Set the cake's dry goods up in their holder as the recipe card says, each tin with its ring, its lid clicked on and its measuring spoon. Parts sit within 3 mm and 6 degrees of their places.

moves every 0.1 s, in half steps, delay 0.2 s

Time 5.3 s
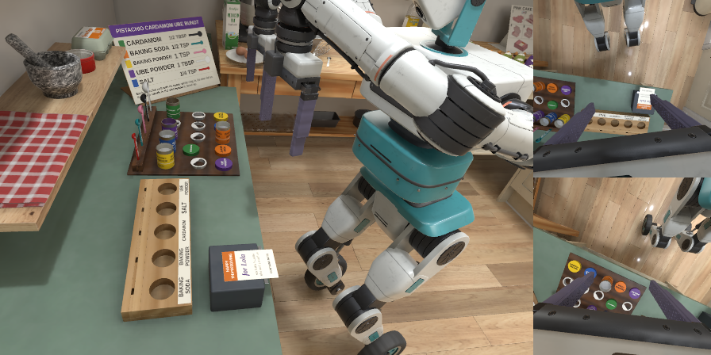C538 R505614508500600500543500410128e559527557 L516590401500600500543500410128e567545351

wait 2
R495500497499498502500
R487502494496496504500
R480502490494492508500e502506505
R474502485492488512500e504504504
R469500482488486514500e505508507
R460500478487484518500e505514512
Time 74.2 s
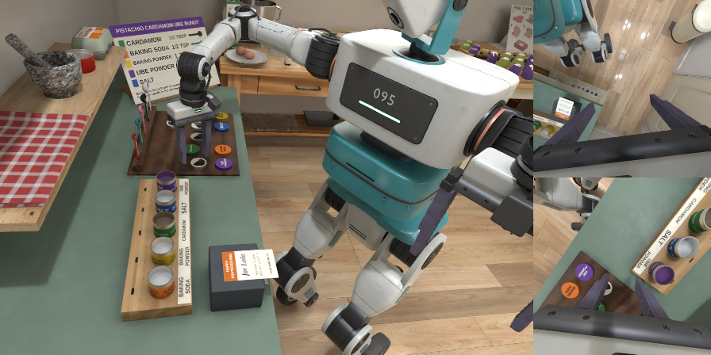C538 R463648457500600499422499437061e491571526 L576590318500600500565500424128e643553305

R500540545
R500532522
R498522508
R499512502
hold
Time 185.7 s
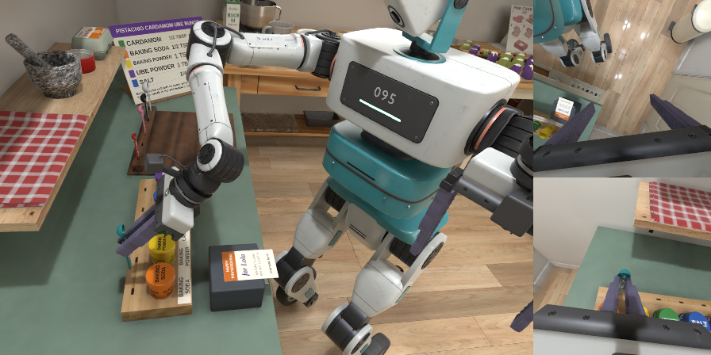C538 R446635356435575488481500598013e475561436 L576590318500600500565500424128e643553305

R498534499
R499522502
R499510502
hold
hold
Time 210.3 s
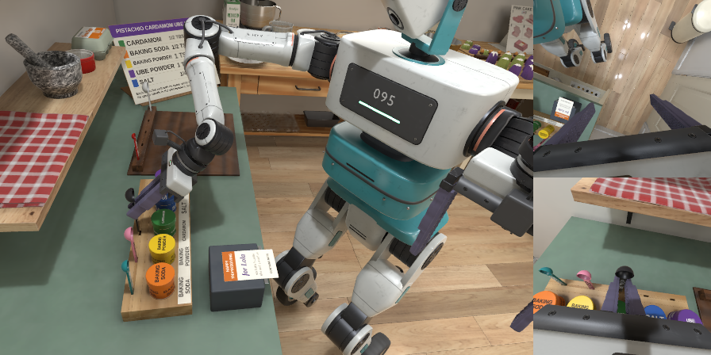C538 R439644391434574487481500598013e467567468 L576590318500600500565500424128e643553305

R500512500
R500512500
R501512498
R502516501500500500500
R500500500
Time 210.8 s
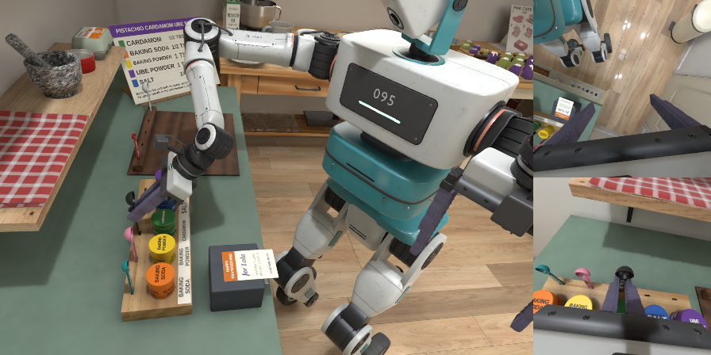C538 R439646391434574487481500598013e467568467 L576590318500600500565500424128e643553305

hold
hold
hold
hold
hold
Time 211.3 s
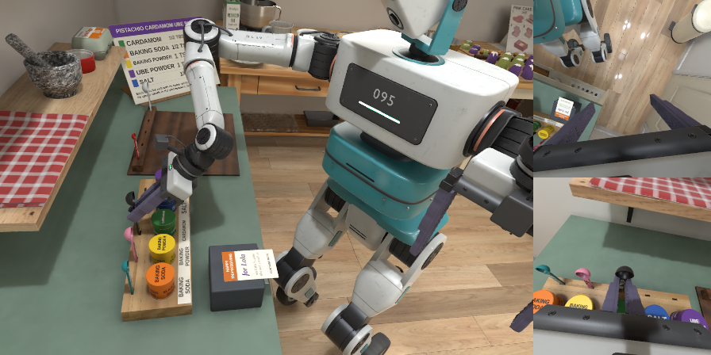C538 R439646391434574487481500598013e467569467 L576590318500600500565500424128e643553305

R502492501
R502486501
R500486500
R500492500
R500496500
hold
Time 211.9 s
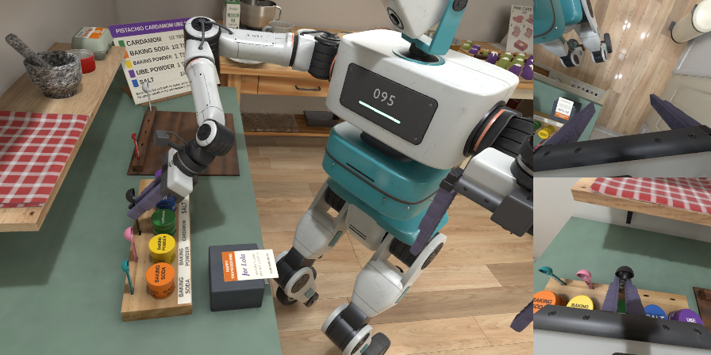C538 R439644391434574487481500598013e467568468 L576590318500600500565500424128e643553305

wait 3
R500504500
R503508499
R504510500
R502510501
R500512500
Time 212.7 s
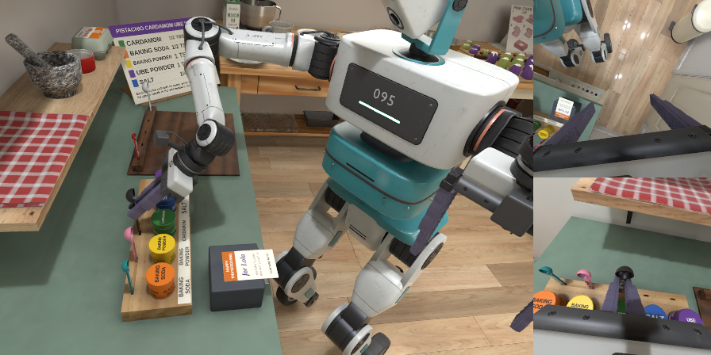C538 R439644391434574487481500598013e467568468 L576590318500600500565500424128e643553305

R500512500
R500512500
R500512500
R500512500
R500510500
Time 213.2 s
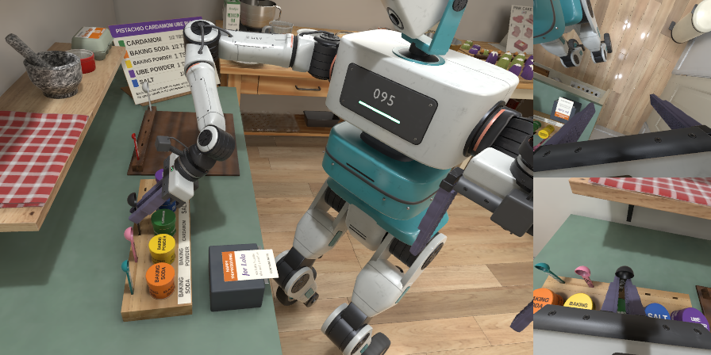C538 R440647391433573487481500598013e467570467 L576590318500600500565500424128e643553305

R500510500
R500510500
R500512500
R500512500
hold
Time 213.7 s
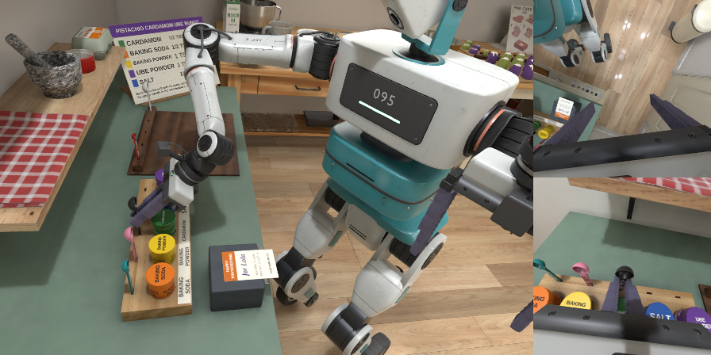C538 R439650391434574487481500598013e467571467 L576590318500600500565500424128e643553305

hold
hold
R500500500500500500515
R500500500500500500514
hold
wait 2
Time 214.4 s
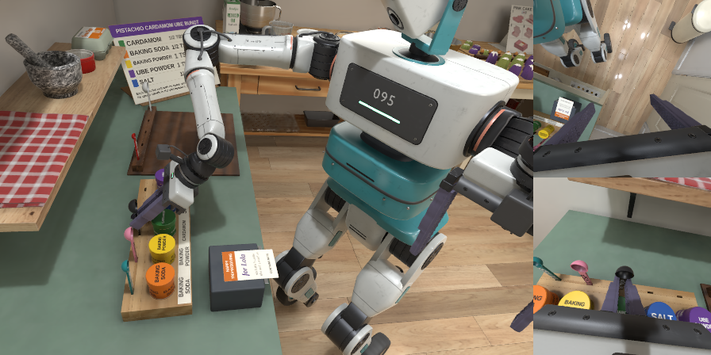C538 R439652391434574487481500598013e467572466 L576590318500600500565500424128e643553305

hold
hold
hold
R508490502
R519478503
R530464506e500478504 Le500500500
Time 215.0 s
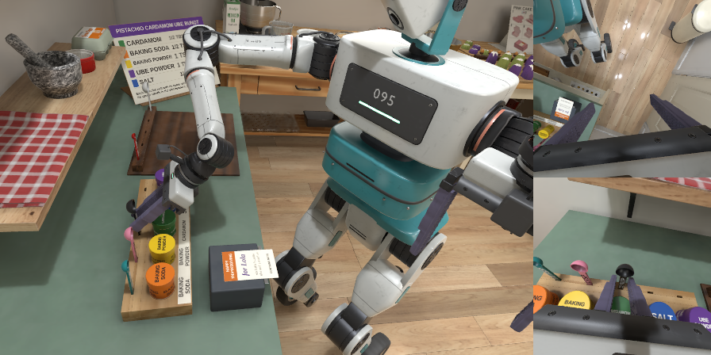C538 R439652391434574487481500598027e467572466 L576590318500600500565500424128e643553305

R538456513e499472511
R529458535501500498500e501474530
R514468561
R497478581501502498500
R487486594
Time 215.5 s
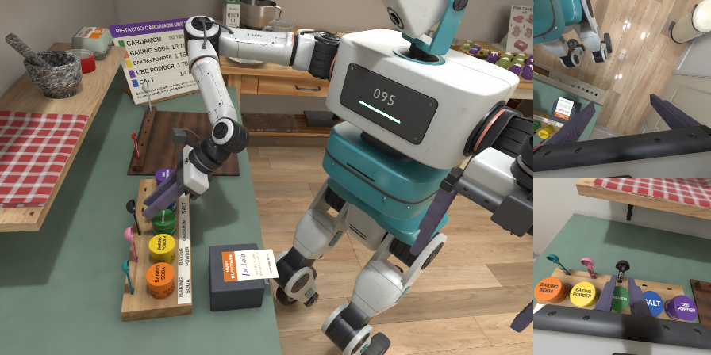C538 R447642395434574487481500598027e467567470 L576590318500600500565500424128e643553305

R480490597501504498500
R478494598
R473498598501502498500
R473498598501502498500
R473498598501504498500
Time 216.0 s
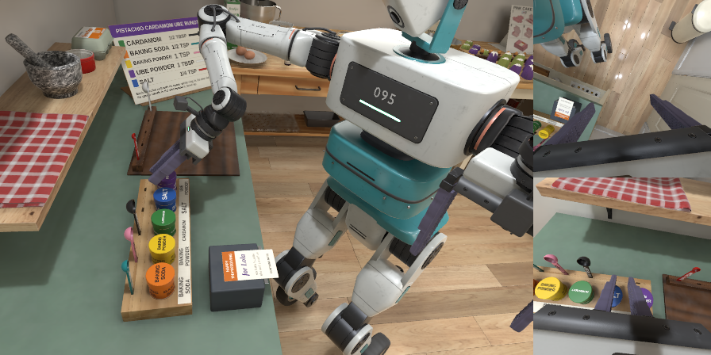C538 R444638420435575488482500598027e473566499 L576590318500600500565500424128e643553305

R471500597
R470502597501502498500
R468506596501502498500e582526573
R465512592e575530556
R461516581500502500500
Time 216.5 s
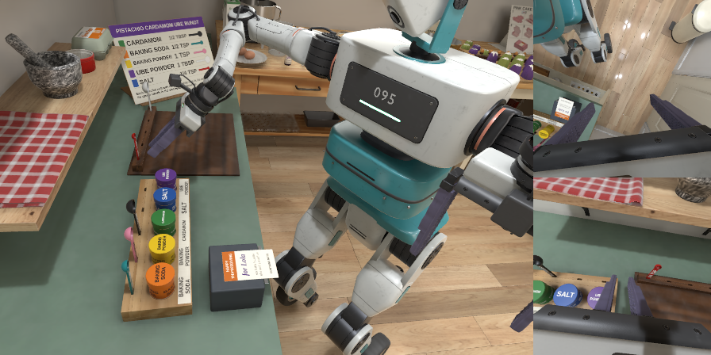C538 R436638447436576490484500599027e492571527 L576590318500600500565500424128e643553305

R463522560500502500500
R467526539
R477522520
R486514506
R494506499
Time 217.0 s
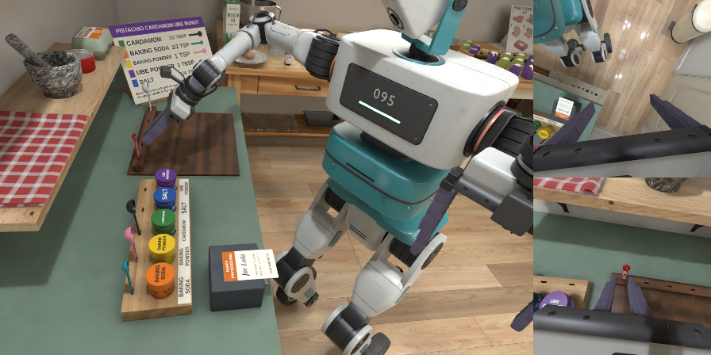C538 R426643466436577490486500599027e505575537 L576590318500600500565500424128e643553305

R496502498
hold
hold
hold
R492510498
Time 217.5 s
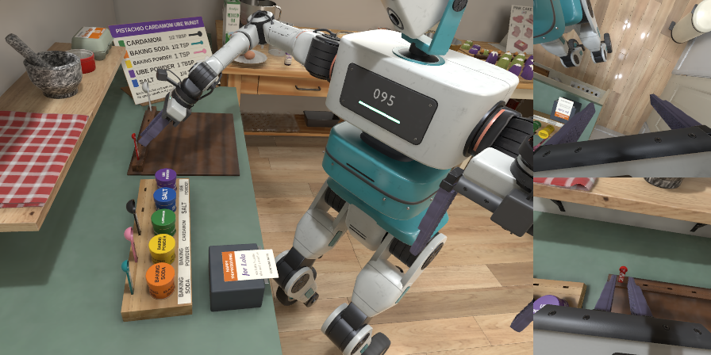C538 R424645467436576491486500599027e504575536 L576590318500600500565500424128e643553305

R482520496
R476530495
R473532496500500500489
R477526497
R485516499
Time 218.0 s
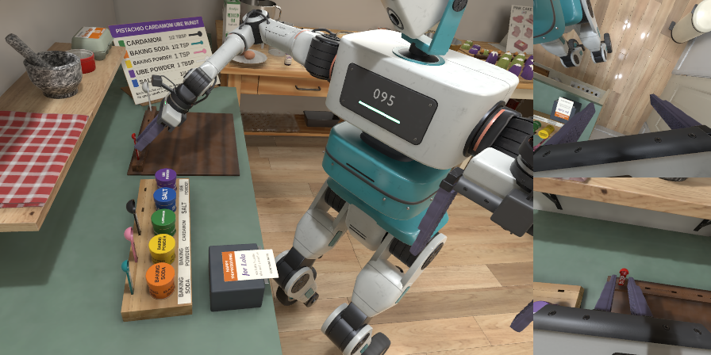C538 R419650466436577491486500599027e500574534 L576590318500600500565500424128e643553305

R494508499
hold
hold
R500498500500500500484
hold
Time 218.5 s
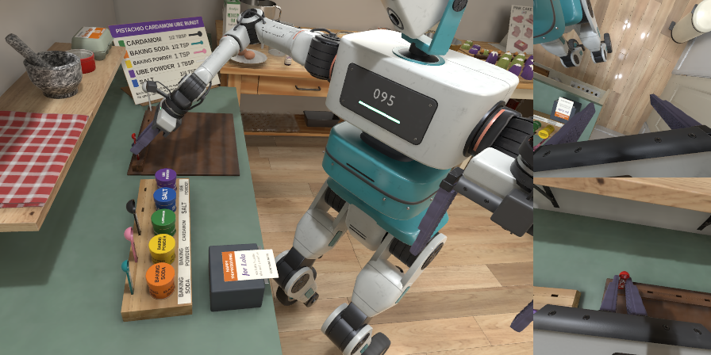C538 R417653466436577491486500599016e497573531 L576590318500600500565500424128e643553305

R500500500
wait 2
R500488500
R500474500
R498462499
R500458496
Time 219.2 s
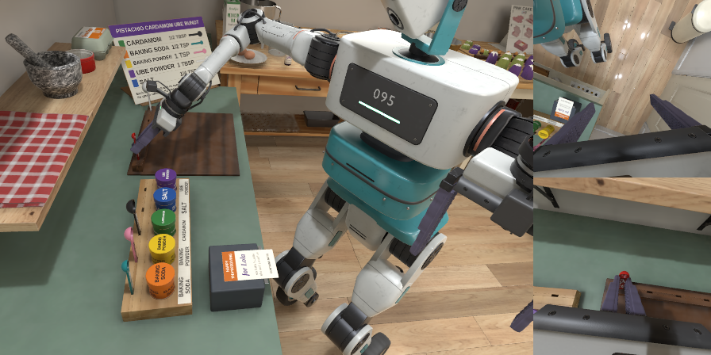C538 R417652466436577491486500599013e497573531 L576590318500600500565500424128e643553305

R508452475
R516452450
R524458425502498501500
R530468412
R531474406499498502500
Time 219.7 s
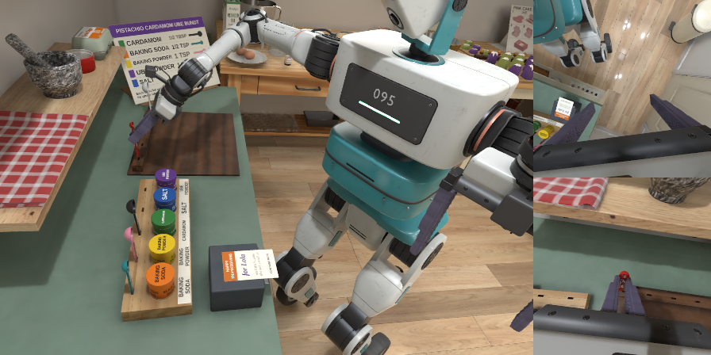C538 R418640460436576491486500599013e497573531 L576590318500600500565500424128e643553305

R532480404499496502500e442476437 Le500500500
R533484403499496502500e442472428
R533486403499496502500e445472421
R535494403e449476414
R532500409500496500500e457482411
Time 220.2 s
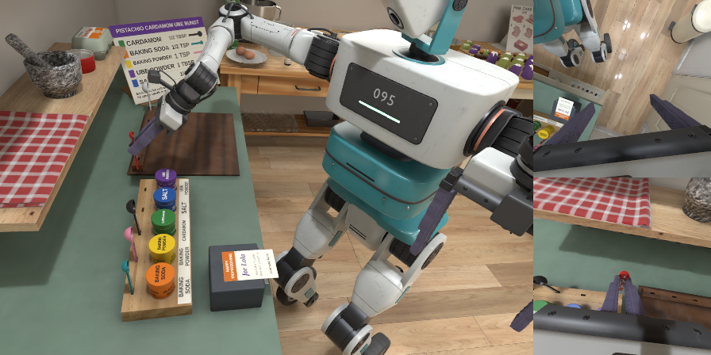C538 R427633434435575489483500599013e481567515 L576590318500600500565500424128e643553305

R527518424e467492419
R520534443
R512542468
R504542488
R501532498
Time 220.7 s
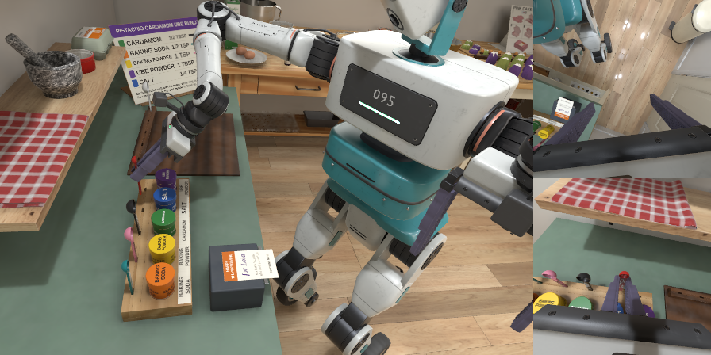C538 R435636412435575488481499598013e471564492 L576590318500600500565500424128e643553305

R500518500
R500508500499500502500
hold
hold
hold
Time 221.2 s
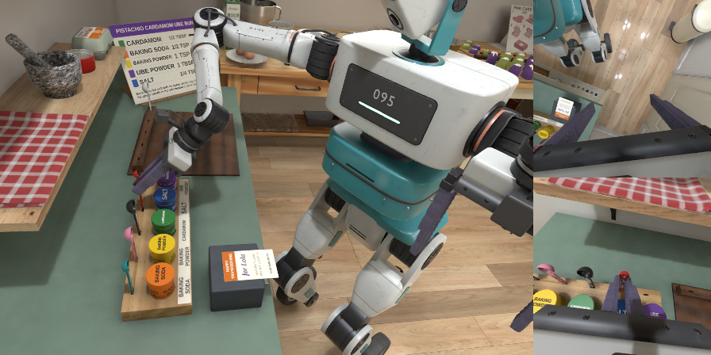C538 R436643411435575487481500598013e470567489 L576590318500600500565500424128e643553305

hold
R502504501
R502508501
R502510501
R500510500
R500512500
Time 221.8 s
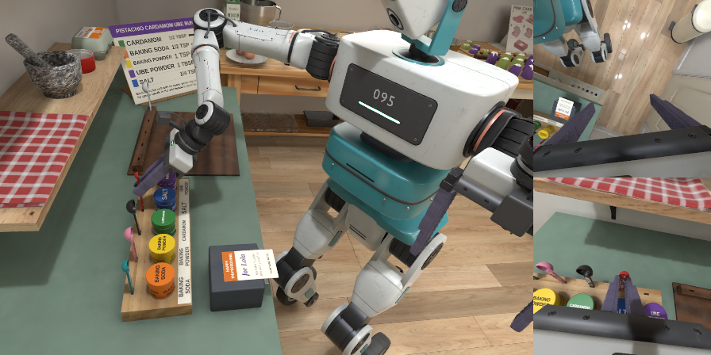C538 R436645411435575487481500598013e470567489 L576590318500600500565500424128e643553305

R500512500
R500512500
R500512500
R500512500
R500510500
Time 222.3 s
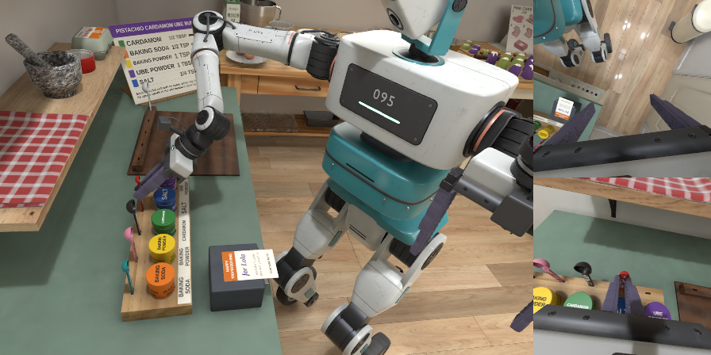C538 R436648411434574487481500598013e469569488 L576590318500600500565500424128e643553305

R500510500
R500512500
R500512500
R500510500
R500510500e498496495
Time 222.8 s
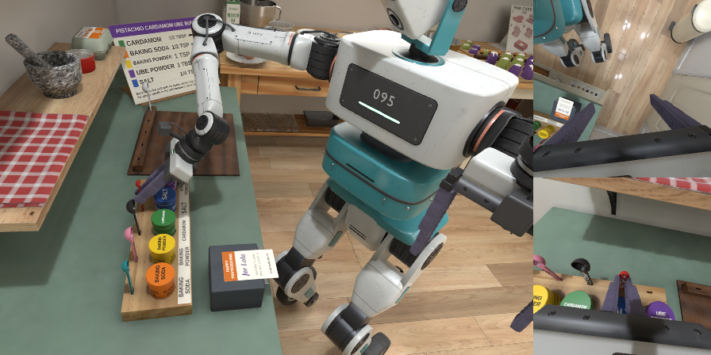C538 R436651411435575487481500598013e469570487 L576590318500600500565500424128e643553305

hold
hold
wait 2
R500502500500500500514
hold
hold
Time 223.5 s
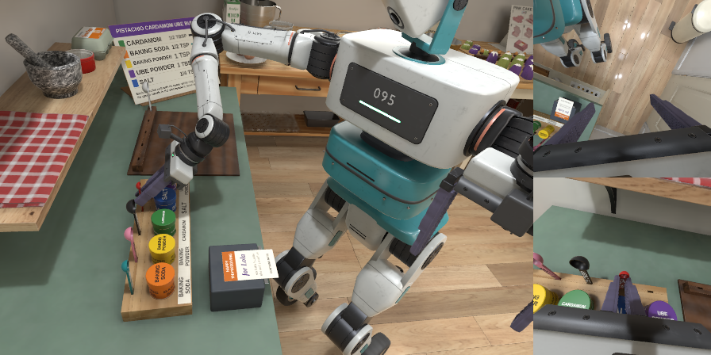C538 R436652411434574487481500598013e469570486 L576590318500600500565500424128e643553305

hold
hold
hold
hold
R508488502
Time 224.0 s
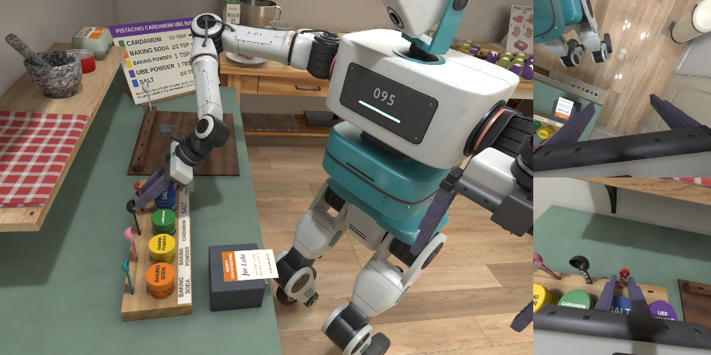C538 R436653411434574487481500598027e469570486 L576590318500600500565500424128e643553305

R521476504
R532462507
R538454519
R526458547
R510470574
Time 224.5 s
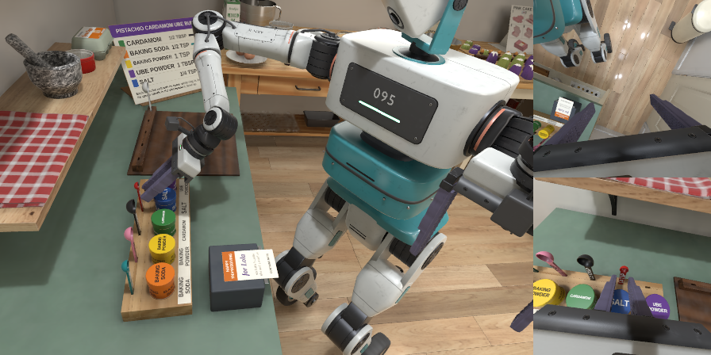C538 R441646412434574487481500598027e469568488 L576590318500600500565500424128e643553305

R498480593501502498500
R491486603
R487490607
R484494608
R480494606500502500500
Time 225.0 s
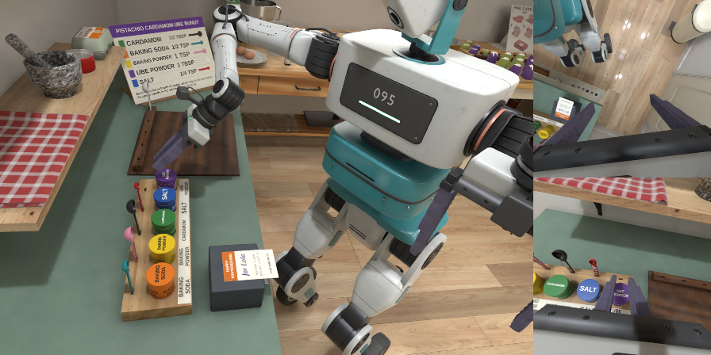C538 R442639435435575488481500598027e480569513 L576590318500600500565500424128e643553305

R480494606e614532586
R479496608501502498500e614536568
R478498607
R478500607500502500500
R478500607500502500500
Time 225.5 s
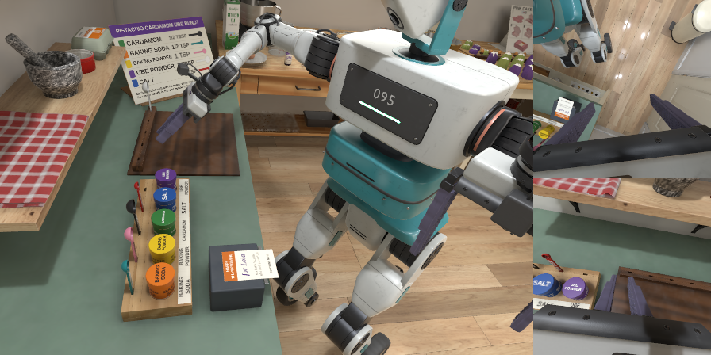C538 R437638465436576488482500598027e510577539 L576590318500600500565500424128e643553305

R478498607e574504517
R478498607503502499500e563500513
R477498605e549494509
R477500605500502500500e539490506
R476500606e531490504
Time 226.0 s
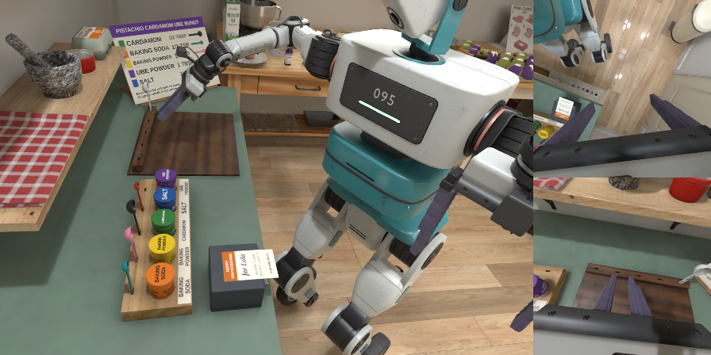C538 R430637495436576489484500599027e532578546 L576590318500600500565500424128e643553305

R476502606500502500500e517490502
R474504606503502499500e506496501
R470506604503502499500e496500500
R468510600e483506498
R466516595e475512496
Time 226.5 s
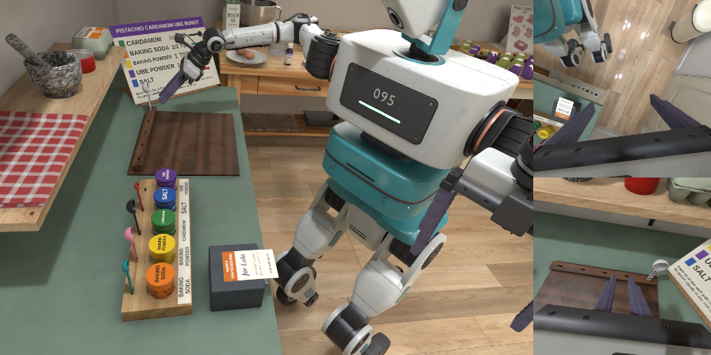C538 R423638524436577490485500599027e539576547 L576590318500600500565500424128e643553305

R465522574502502501500e467518495
R466526550
R474522525
R485516508
R493510501
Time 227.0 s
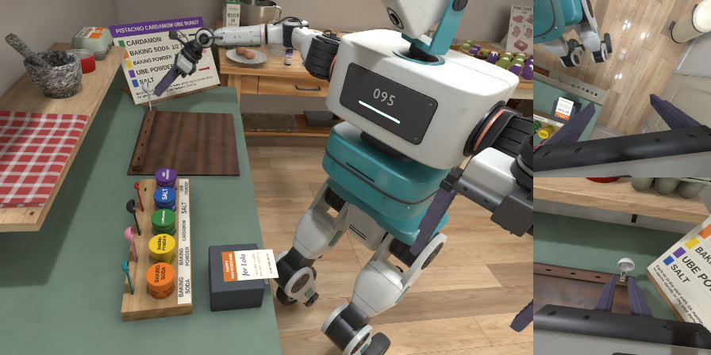C538 R414643544436577491486500599027e532579546 L576590318500600500565500424128e643553305

hold
R500500500500500500500
R500500500
hold
hold
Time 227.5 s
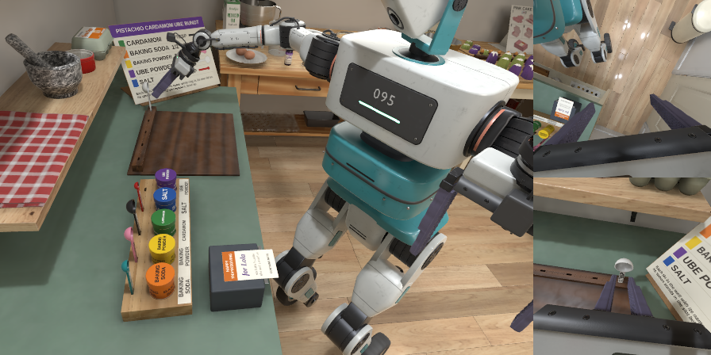C538 R413645544436577491486500599027e529580546 L576590318500600500565500424128e643553305

R492510498
R484522496
R477530497
R475532496500500500489
R478524496
R486516497
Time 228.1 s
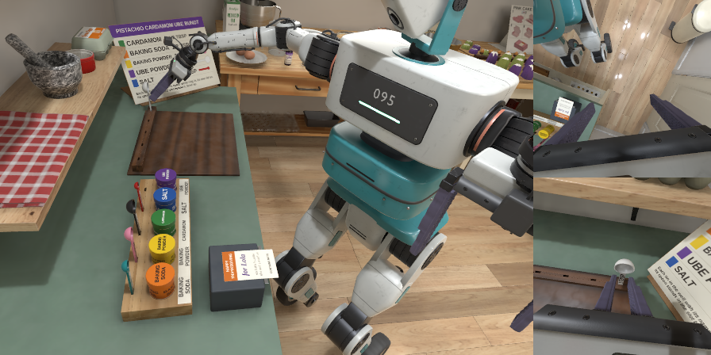C538 R409649544436577491486500599027e525581545 L576590318500600500565500424128e643553305

hold
hold
R500500500500500500484
hold
hold
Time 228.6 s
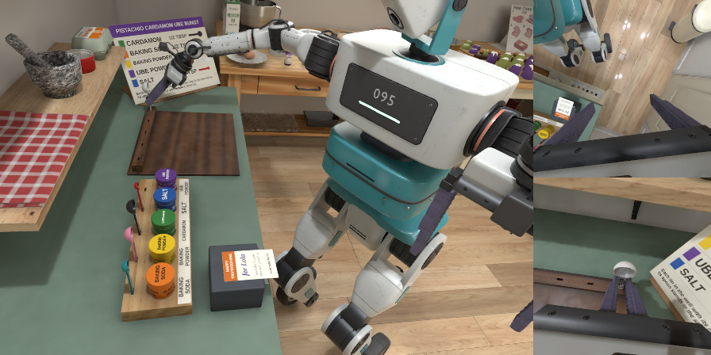C538 R406653543436577491486500599016e521581543 L576590318500600500565500424128e643553305

hold
R499488502
R498474499
R499464497
R502464487e512496504
R507472459
